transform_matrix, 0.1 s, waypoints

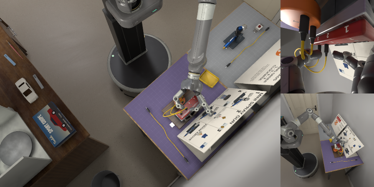R 719 -90 115, 58 -63 -51, 73 68 0, 26, tips 0 -26 158, 30 123 158, 0 23 160, -30 121 161. Base. Camera 903 -377 1388, -30 10 -95, 56 82 -9
matrix: -0.350 0.732 0.584 0.719 0.374 0.681 -0.630 -0.090 -0.859 -0.002 -0.512 0.115; gripper: 0.026; thumb: 0.000 -0.026 0.158; index: 0.030 0.123 0.158; middle: 0.000 0.023 0.160; ring: -0.030 0.121 0.161
base: 0.000 0.000 0.000

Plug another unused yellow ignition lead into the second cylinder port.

matrix: -0.344 0.733 0.587 0.719 0.380 0.680 -0.627 -0.090 -0.859 0.008 -0.512 0.115; index: 0.030 0.125 0.156; ring: -0.030 0.124 0.158
